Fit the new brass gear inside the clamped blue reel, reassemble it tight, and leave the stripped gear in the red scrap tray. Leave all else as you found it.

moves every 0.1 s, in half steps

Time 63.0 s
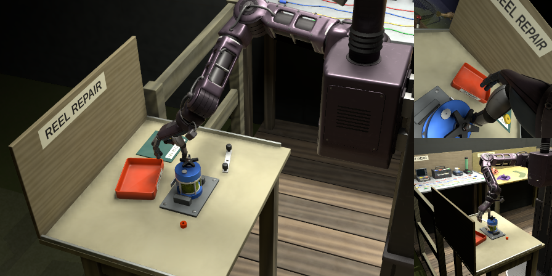C537 R465740554500600500405500531057t509504604i520574606m505574606r492534555l482533550e523659591

R506498457t503503500e484506479
R522500460e491502487
R536500473t504499501e500500500
R543500490
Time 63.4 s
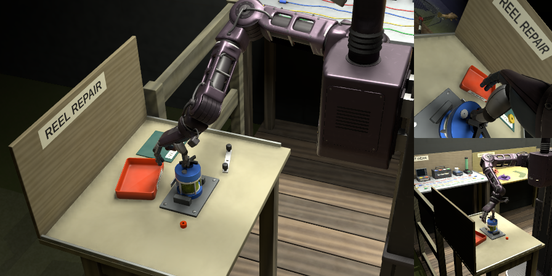C537 R468740547500600500405500531052t512509604i520574606m505574606r492534555l482533550e521660588

R541498510t502496500
R534500525t500495500
R519498534t499495500
R504500540t497496500
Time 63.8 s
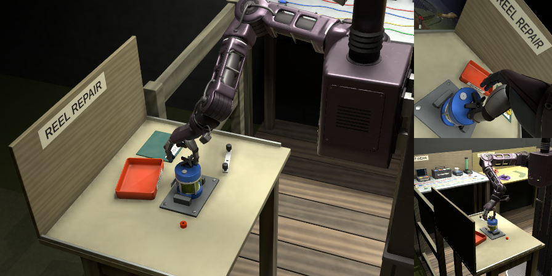C537 R474740551500600500405500531055t516506605i520574606m505574606r492534555l482533550e525659594

R485500536t497497499
R470498527t496499499
R461498512t496501499
R459498494t497503500e480494476
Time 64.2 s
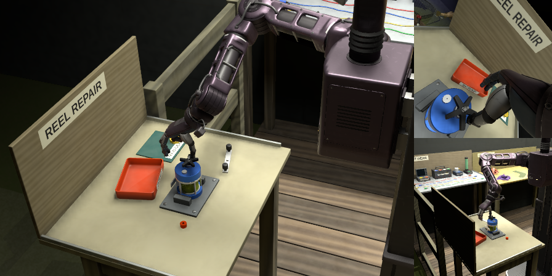C537 R469740557500600500405500531060t513501604i520574606m505574606r492534555l482533550e527659595

R466498477t498504500e475494470
R475498464t500505500e477502472
R492498457e479504474
R510500455t504504501e486502481
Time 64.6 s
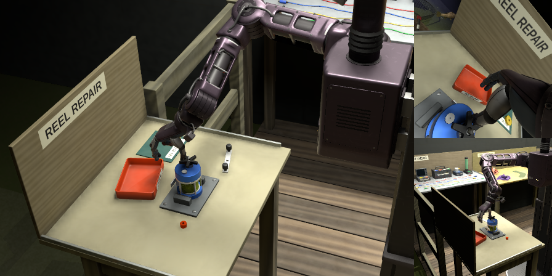C537 R464740552500600500405500531055t509506604i520574606m505574606r492534555l482533550e522659589

R527498463
R538498476t505499501
R542498496t503497500
R541500512t502496500
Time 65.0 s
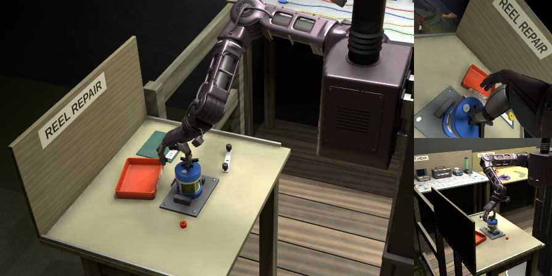C537 R470740547500600500405500531052t514509605i520574606m505574606r492534555l482533550e522659590

R531500527t500495500
R516498537t498495500
R498498538
R483498536t496497500
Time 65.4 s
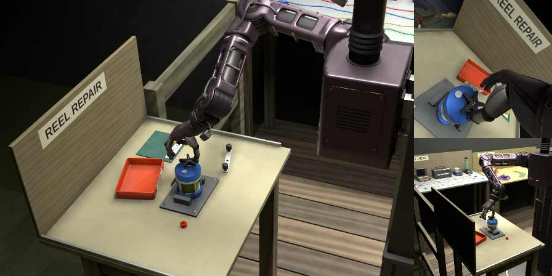C537 R474740554500600500405500531058t516503605i520574606m505574606r492534555l482533550e527659595

R468500523t496500500e505512506
R461500508t496502500e496514496
R461500490t497504500
R467498473t498504500
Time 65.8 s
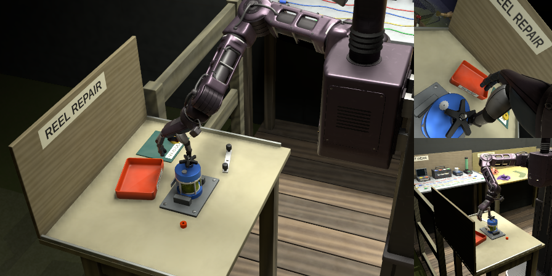C537 R468740557500600500405500531060t511501604i520574606m505574606r492534555l482533550e526661595

R480498462t500505500
R494498456t502505500
R514500458t504503500
R529500465t505501500
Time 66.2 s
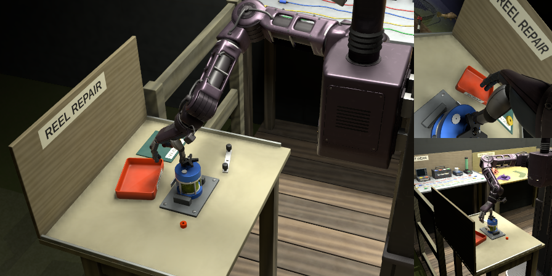C537 R465740549500600500405500531053t509508604i520574606m505574606r492534555l482533550e522662590

R540498480t505498500
R544498498t504496500
R538500517t502495500e518492522
R529500529t500495500
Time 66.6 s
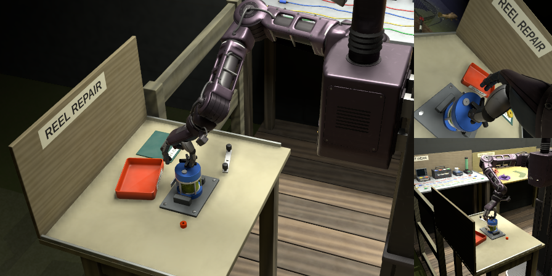C537 R472739548500600500405500531053t516508604i520574606m505574606r492534555l482533550e524662593

R515498533t498495500
R505498528t497497500
R496498518t498500500
R495500513t498501500
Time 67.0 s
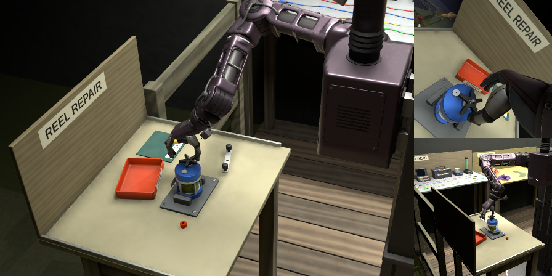C537 R474739554500600500405500531057t514504604i520574606m505574606r492534555l482533550e528661597

R503498508
R515498505
R520496504
R520496502
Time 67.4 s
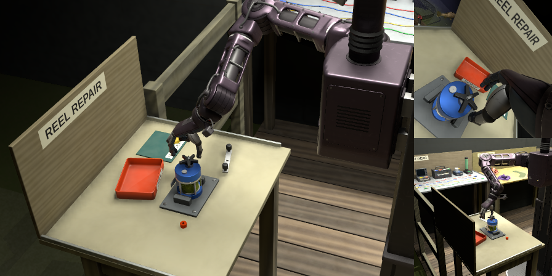C537 R476739556500600500405500531057t512504604i520574606m505574606r492534555l482533550e530661599

R515496489
R513496471
R504498459e478496478
R498498460e475496474
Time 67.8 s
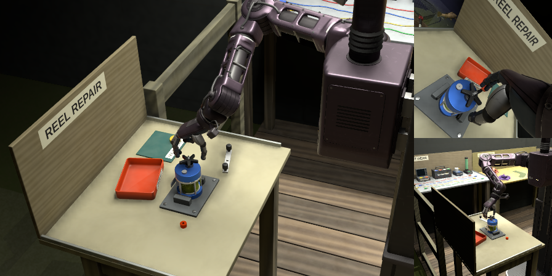C537 R478739552500600500405500531057t512504604i520574606m505574606r492534555l482533550e528661597

R496498474e484498483
R499500488e495504494
hold
hold
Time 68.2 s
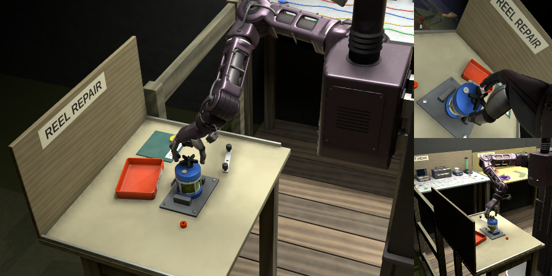C537 R478739549500600500405500531057t512504604i520574606m505574606r492534555l482533550e526661595

hold
hold
R500500498500496500500t500506500i500496500m500495500
R500502498500494500500
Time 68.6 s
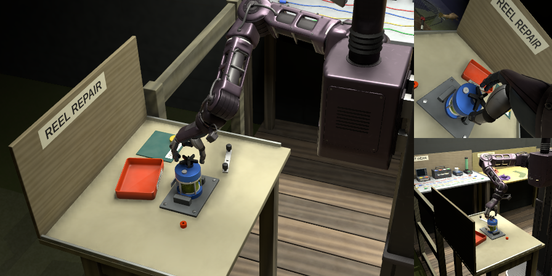C537 R478739549500600500404500529052t513507604i520572606m505571606r492534555l482533550e527661595

R502502498500494500500i500496500m500495500
R502500496t500505500i500496500m500495500
Rt500505500i500496500m500494500
Rt500499500i500495500m500494500
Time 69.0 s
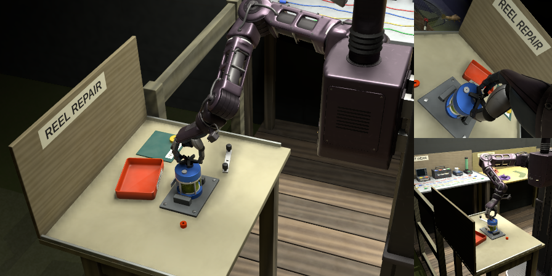C537 R478739549500600500404500528043t513511604i520567606m505566606r492534555l482533550e527661596

Ri500495500m500499500
Rt500505500i500498500m500498499
Rt501511499i500498499m500497498r499500498l500500498
Rt501514498i500498499m500495498
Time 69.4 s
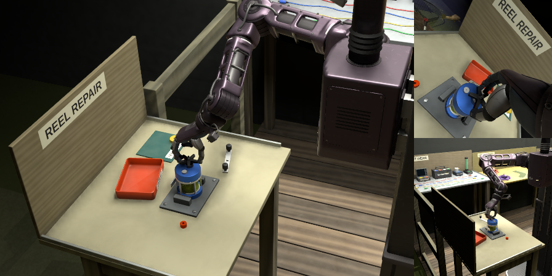C537 R478739549500600500404500528041t513512604i520566605m506565605r492534554l482533549e527661596

Rt501512499i500496499r500500497l501500498
R500494498i500495500m499494499l501500498
R500484498r500500498
R500470498r500500498l500500498
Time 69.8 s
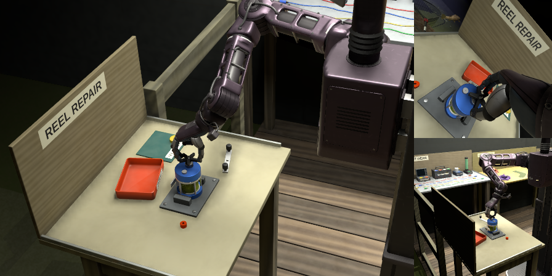C537 R478738549500600500404500528040t513512605i520566605m506564605r492533552l483533547e527660596

R500460498
R501462506r500500498l500500498
R502470518
R504480542e529478525
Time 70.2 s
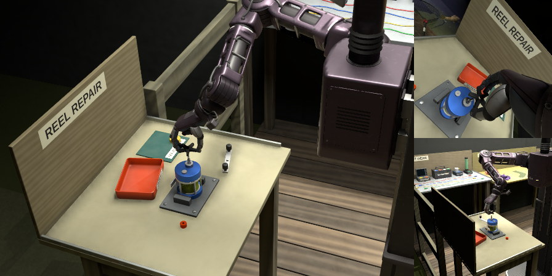C537 R478730552500600500404500527040t513512605i520566606m505564605r492533549l482533545e529655598

R504490568t500511498r500501498l500501498e544482538
R504500590500502500500e554490545
R505510598e558504545
R507524592502502500500e558528545
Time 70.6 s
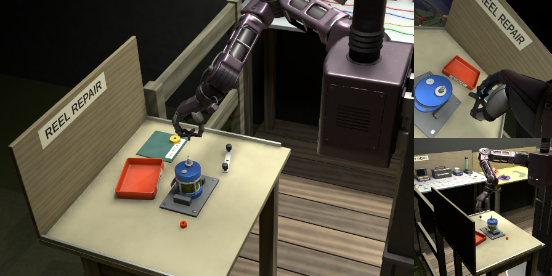C537 R478731570500600500404500528040t513512604i520566606m505564605r492534548l482534543e539653606

R505542574502502500500r499501499l500501499e545548534
R505566550
R503588528500502500500
R501600510500504500500e491566493
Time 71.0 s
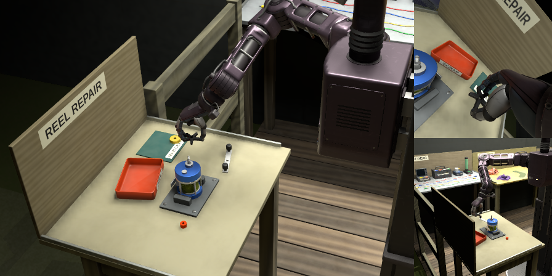C537 R479746580501600500405501530040t513512604i520566606m505564605r491535547l482535542e545664611

R500602502e482568484
R500588498e486562483
R502566496e491546487
R502544498
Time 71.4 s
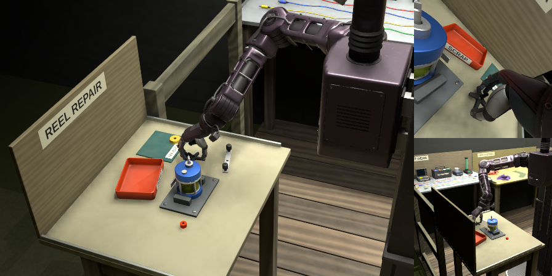C537 R479761580501600500405501531040t513512604i520566606m505564605r491535547l482535542e542676607

R502528498
R502516498t500506500i500497500m500497500r500501500
R500506498t501500500i500499500m500499500r500500499
Rt500498500i500502500m500502500r500499500
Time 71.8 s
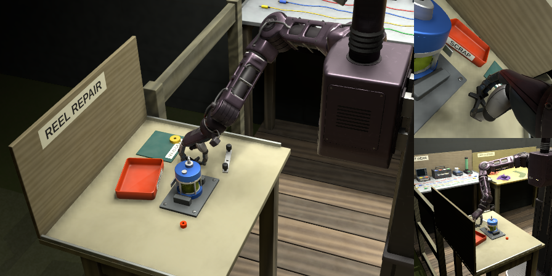C537 R479765580500600500405500531042t513511604i520566606m506565606r491535546l482535542e542679607

R502500496t500496500i500505500m500504500r500499500
Rt500493500i500508500m500509500r500500501l500500501
Ri500507500m500510500r500500505l500499503
Rt500497500i500504500m499509500r500499504l501498505
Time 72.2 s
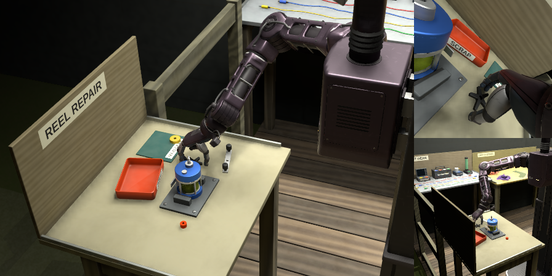C537 R479765580500600500405500531055t513505604i520573606m506572605r491534548l481535543e542679607

Ri500501499m499506499l500499503
Rr500500504
Ri500499500m500500499r500500504l500500501
Rm500497500l500500502
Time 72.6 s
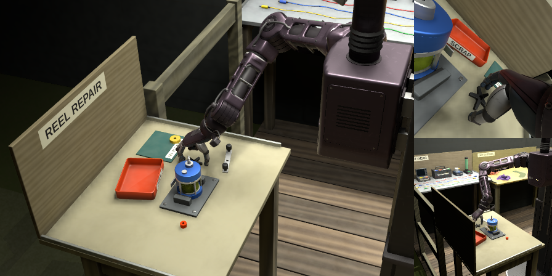C537 R479765580500600500405500531058t513505604i520574605m505577604r492534554l481534547e542679607

R500498498
Rm500497501r500500501
Rl501500501
hold
R500492498
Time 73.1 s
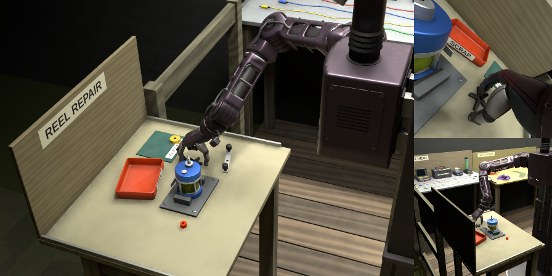C537 R479765580500600500405500531056t513505604i520573606m505574605r492534555l482534549e542679607

R502482498l500500501
R502458498t500489500i500512500m501512500
R500432498500502500500t500487499m501514500l500499501
R500410498500504500500t500489499e509438515
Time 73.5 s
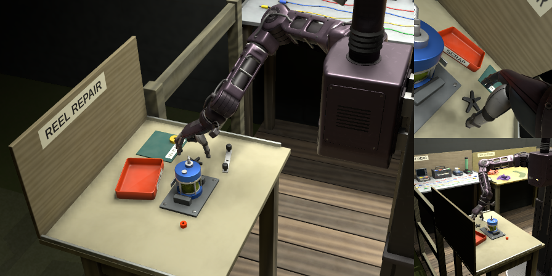C537 R479755580500600500405500532078t513494604i520585606m506585606r492534555l482533550e543674608

R500394496i500504499e509426513
R501396490500504500500e509430511
R500410476
R498430456500504500500
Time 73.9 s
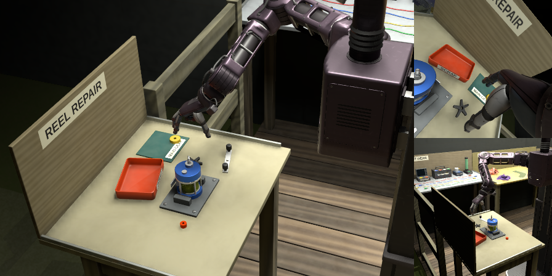C537 R479736577500600500406500534081t513491604i520587605m506587605r492534555l482533550e545661610

R494452432e468472479
R492474412502504500500e446486463
R490488396502504500500e433496450
R492498394500504500500e432510444
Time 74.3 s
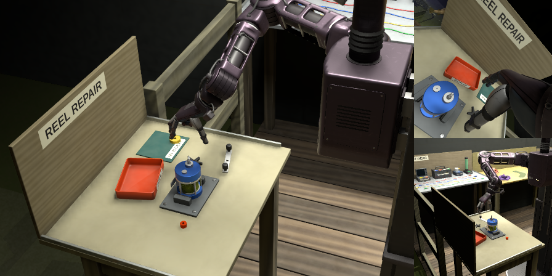C537 R477731560500600500407500537081t513491604i520587605m506587605r492534555l482533550e535657603

R491504406e441514445
R493516430500502500500e453518454
R498532456500504500500
R500546476
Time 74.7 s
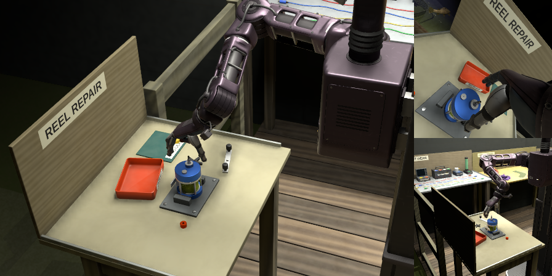C537 R476736547500600500408500539081t513491604i520587605m506587605r492534555l482533550e526661594

R501556490
R502554496t500508501i500494501m500495500
R502542498500500500500
R502524498i500495500m500495500
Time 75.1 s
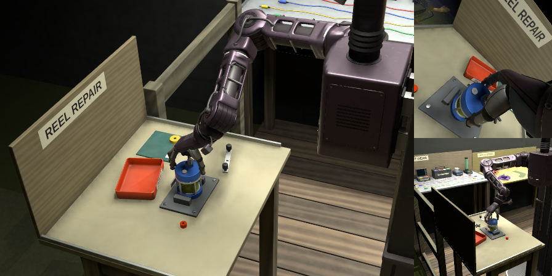C537 R476745547500600500408500539073t513497605i520582606m506584605r492534555l482533550e524669592

R500510498t500504500i500497500m500495500
Rt500503500i500497500m500495500
Rt500503500i500496500m500495500
Rt500499500m499500500
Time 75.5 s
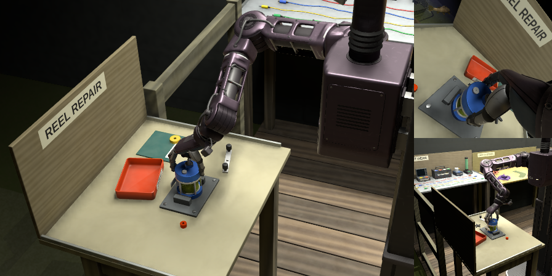C537 R476746547500600500408500539066t513500605i520578606m506579605r492534555l482533550e524670592

Rt500507501i500499500m500497500
Rt500517501i500496501m500494500r500500498l501500498
Rt501525499i499492501m500490499
Rt501521499i499490501m500489499r500500497
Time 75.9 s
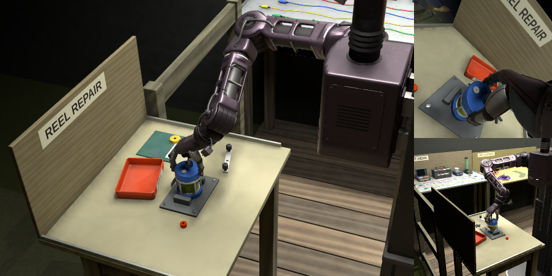C537 R476746547500600500408500539063t513503605i520579606m505579605r492533554l482533549e524670592

R500496498l501500498
R500488498r500500498e498486500
R500476498r500500498l500500498e498480500
R500464498r500500498l500500498e500470504
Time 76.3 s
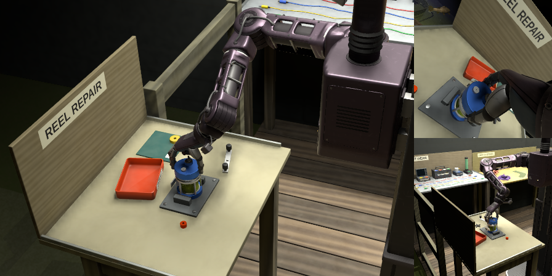C537 R476744547500600500408500539063t513503605i520579606m505579605r492533552l483533547e524668592

R500456498
R500454498r500500498l500501498
R500456496
R500454496e497446494
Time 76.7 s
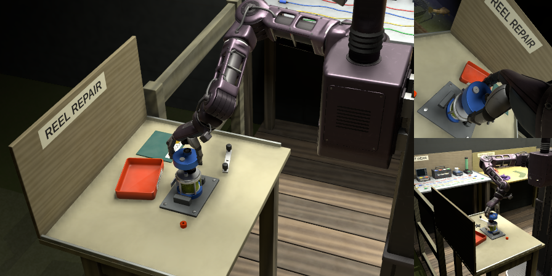C537 R476734547500600500408500539063t513503605i520579606m505578605r492533549l482534544e525662593

R497456492r500501499l500501499e495444490
R488466479e486462477
R475480464
R453490444
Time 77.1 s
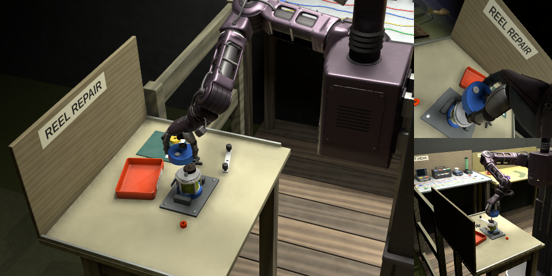C537 R474729544500600500408500539063t513503605i520579606m505578605r492534548l482534544e522655589

R437498426r500501499l500501499
R428504414e450514412
R427510412
R436526422
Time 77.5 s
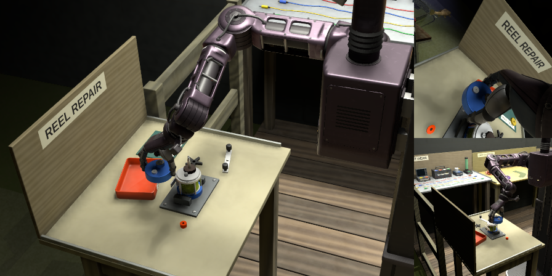C537 R458730526501600500408500539063t513503605i520579606m505578605r492535548l482535543e513658573

R447548433r499501499
R461574453e494618454
R475594470e509642469
R491610489e524638478
